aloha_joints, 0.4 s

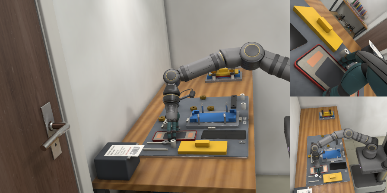R joints 21 61 50 58 -5 67 -82, 577 130 782, 0 1 -100, 0 100 1, 70, tips 12 1 105, 19 82 105, 3 84 105. Torso joints 389. Base. Camera 285 1287 1338, 30 -90 -31, -95 -27 -14
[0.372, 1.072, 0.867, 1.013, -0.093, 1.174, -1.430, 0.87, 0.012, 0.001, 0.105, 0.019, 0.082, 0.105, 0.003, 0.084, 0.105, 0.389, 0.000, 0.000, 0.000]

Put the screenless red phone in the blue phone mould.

[0.388, 1.019, 0.876, 1.026, -0.085, 1.206, -1.411, 0.68, 0.015, 0.023, 0.104, 0.018, 0.063, 0.106, 0.003, 0.076, 0.105, 0.389, 0.000, 0.000, 0.000]
